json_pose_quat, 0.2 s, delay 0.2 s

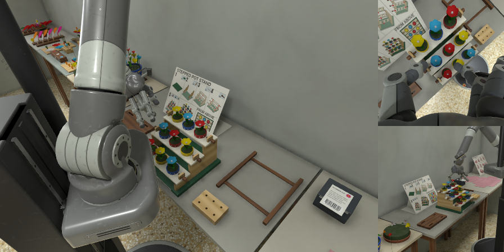R 204 459 307, 48 -14 -87, -29 -96 0, 63, tips 0 -44 176, 30 125 157, 0 42 178, -30 118 163. Base. Camera 185 -384 856, 15 76 -63, 97 -25 -6
{"arm": {"position": [0.204, 0.459, 0.307], "rotation": [0.038, 0.956, -0.140, 0.255], "gripper": 0.063, "thumb": [0.000, -0.044, 0.176], "index": [0.030, 0.125, 0.157], "middle": [0.000, 0.042, 0.178], "ring": [-0.030, 0.118, 0.163]}, "base": [0.000, 0.000, 0.000]}

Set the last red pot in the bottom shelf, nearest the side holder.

{"arm": {"position": [0.204, 0.460, 0.314], "rotation": [0.038, 0.956, -0.140, 0.257], "gripper": 0.081, "thumb": [0.000, -0.057, 0.176], "index": [0.030, 0.124, 0.157], "middle": [0.000, 0.055, 0.178], "ring": [-0.030, 0.124, 0.157]}, "base": [0.000, 0.000, 0.001]}
